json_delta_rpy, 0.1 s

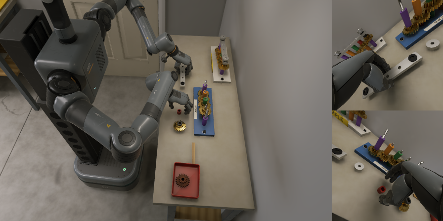R 487 -3 51, 0 1 -100, 100 6 0, 50, tips 17 13 123, 27 80 124, 6 80 124, -16 80 121. L 484 255 26, 0 0 -100, -100 -7 0, 20, tips 17 -27 123, 25 -64 125, 6 -64 125, -14 -65 121. Base. Camera 504 -674 981, -7 57 -82, 99 12 0

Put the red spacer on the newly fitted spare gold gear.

{"left": {"grip": 0.05}}
